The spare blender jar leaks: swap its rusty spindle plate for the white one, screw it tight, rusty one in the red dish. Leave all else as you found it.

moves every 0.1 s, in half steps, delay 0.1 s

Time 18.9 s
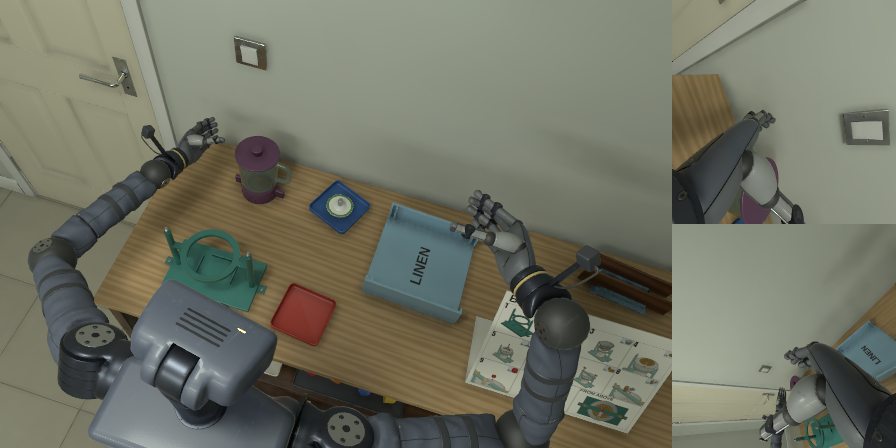C559 R564682367419497558553539575096t515488623i521606624m504606625r487607622l472604602e596749292 L446787493593489536527452416096t515536606i521371607m504370608r487369604l470377586e367769388

L515558499516512523500
L512554496517512525500
L507546496517514525500
L504540495516514523500
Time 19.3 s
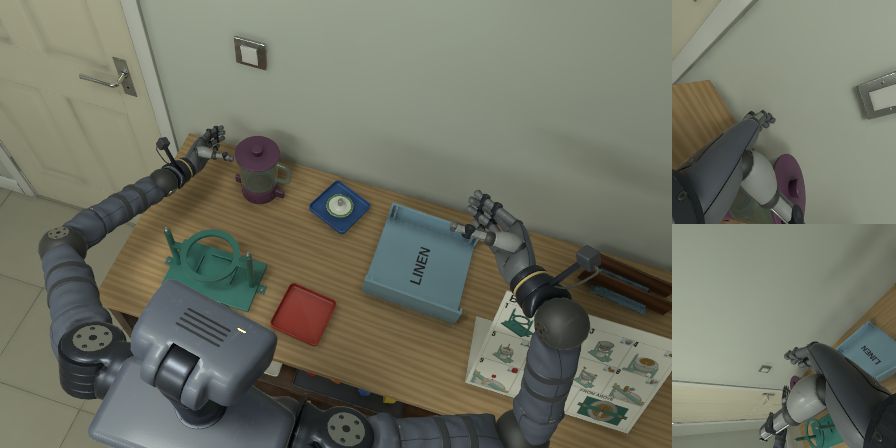C559 R564682367419497558553539575096t515488623i521606624m504606625r487607622l472604602e596749292 L449800492596502527526469409096t515536606i521371607m504370608r487369604l470377586e372766393

L500532496515514521500
L497530495514514522500
L495524494513516520500e516480514
L493520495512514519500e513478511
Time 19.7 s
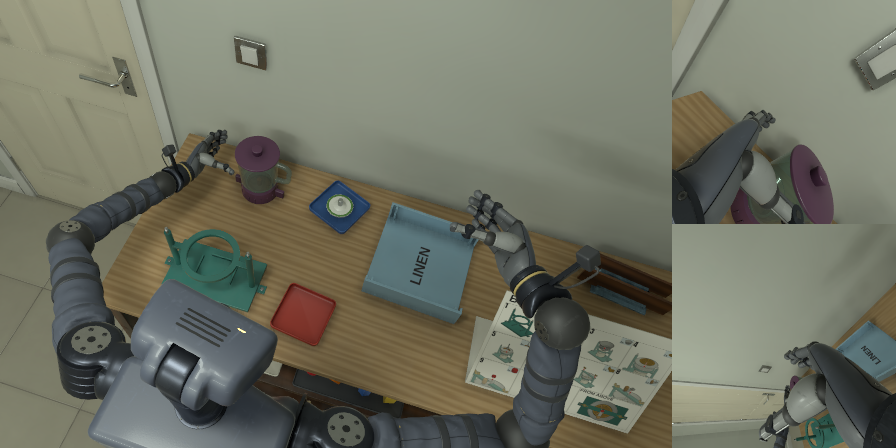C559 R564682367419497558553539575096t515488623i521606624m504606625r487607622l472604602e596749292 L449808491597515517519483403096t515536606i521371607m504370608r487369604l470377586e376763395

L489514497514514518500e513482511
L491512496511514517500e511486508
L492508497509512513500e510488506
L492508497508510512500e510490506
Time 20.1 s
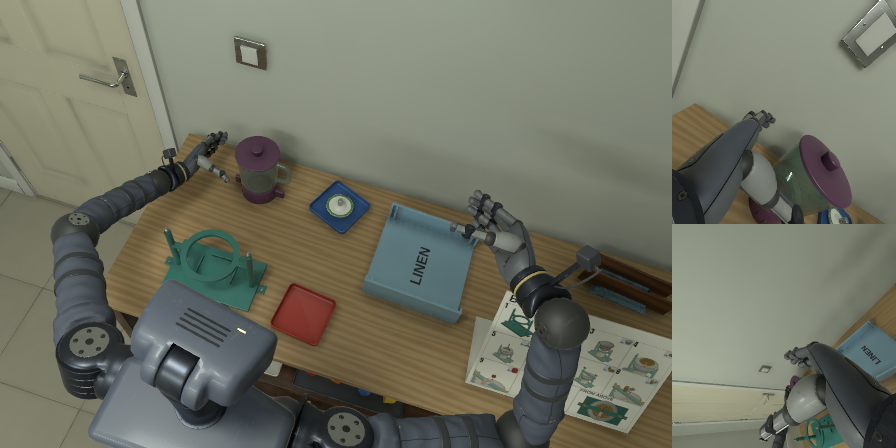C559 R564681367419497558553539575096t515488623i521606624m504606625r487607622l472604602e596749292 L447811490596526508510494401096t515536606i521371607m504370608r487369604l470377586e378760397

L492506497505508511500
L493502499505506509500
L495502498504504507500
L496502497502504504500
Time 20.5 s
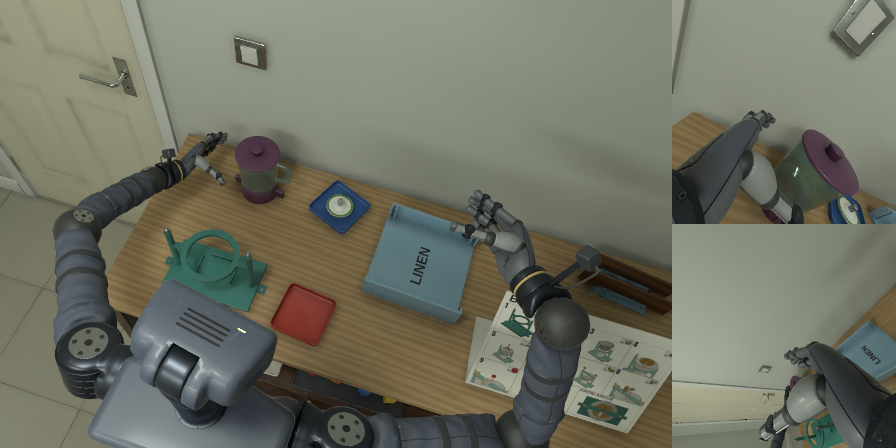C559 R564682367419497558553539575096t515488623i521606624m504606625r487607622l472604602e596749292 L445812489594533504505499400096t515536606i521371607m504370608r487369604l470377586e379759398

L497502499501502502500
L500500500
hold
hold
